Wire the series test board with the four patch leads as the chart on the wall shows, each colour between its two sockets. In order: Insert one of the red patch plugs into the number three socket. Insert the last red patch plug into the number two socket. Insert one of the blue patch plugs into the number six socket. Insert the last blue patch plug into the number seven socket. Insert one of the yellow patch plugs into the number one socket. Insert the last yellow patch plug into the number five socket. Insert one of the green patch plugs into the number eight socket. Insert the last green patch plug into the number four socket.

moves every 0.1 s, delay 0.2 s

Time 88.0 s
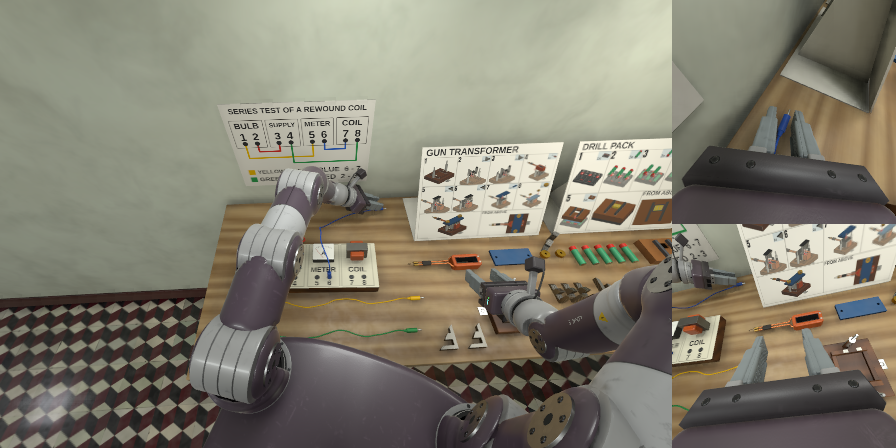C553 R590650331496560580600501505050e580549271 L539684418578555529535500406023e483604352

L501503499
L500505499
L499505499
L499505499
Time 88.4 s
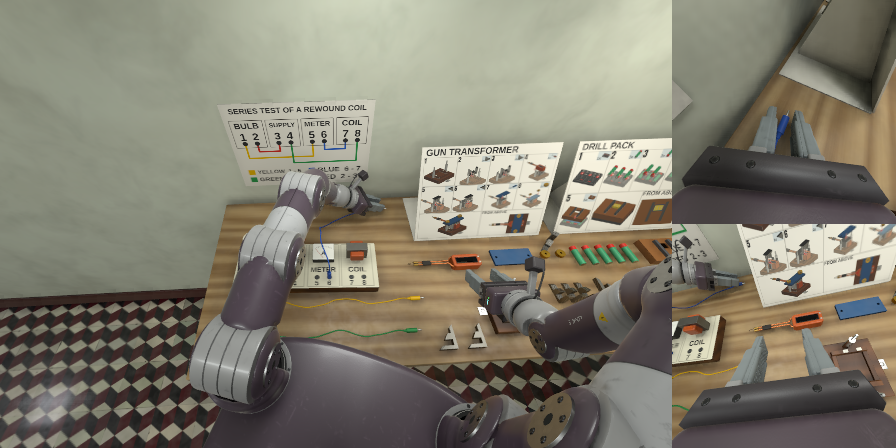C553 R590650331496560580600501505050e580549271 L541686418578555529535500406023e484606352

L499504499
L500504499
L500504499
L500499499
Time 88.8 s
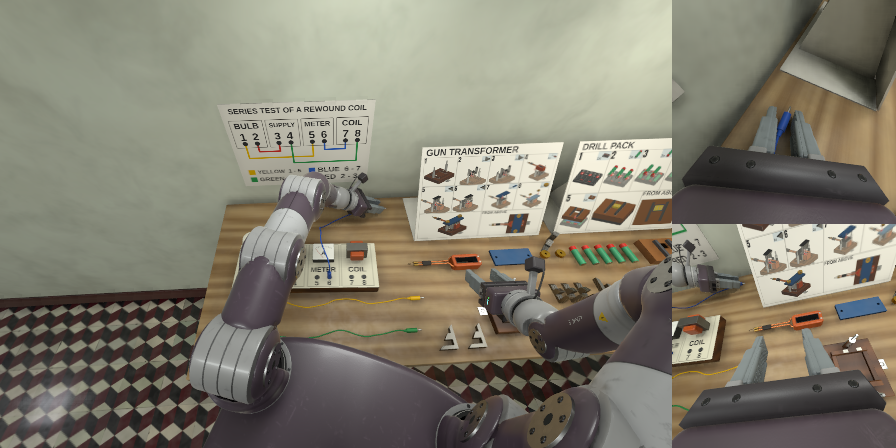C553 R590650331496560580600501505050e580549271 L540689418578555529535500406023e484608352

hold
hold
hold
hold
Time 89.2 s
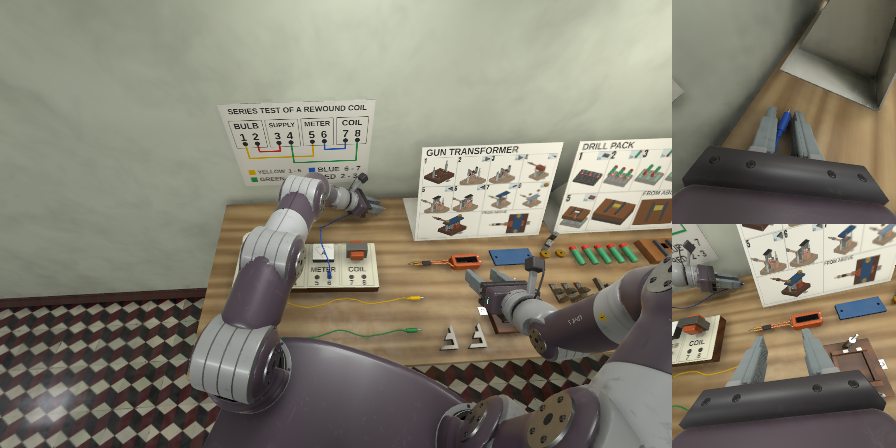C553 R590650332496560580600501505050e580549271 L540689418578555529535500406023e484609352

hold
L500499499
L500499499500500500477
hold
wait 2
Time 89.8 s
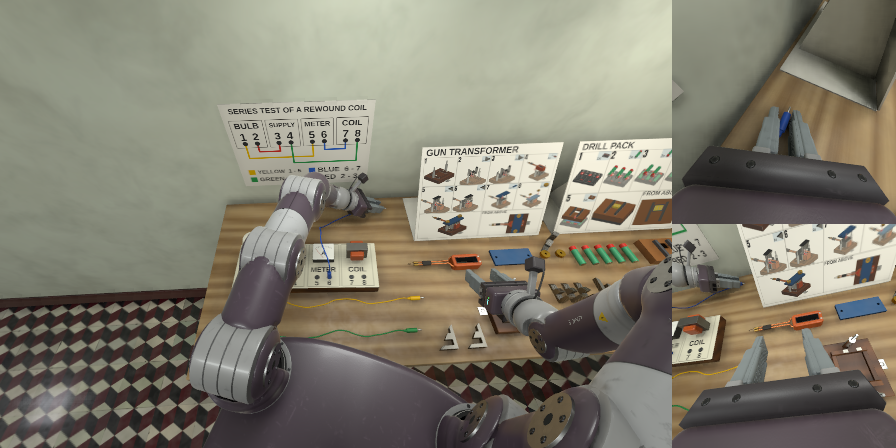C553 R590650331496560580600501505050e580549271 L541689418578555529535500406011e484609352

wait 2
L500498499
L500495499
L500490499
L499483499
L499477499
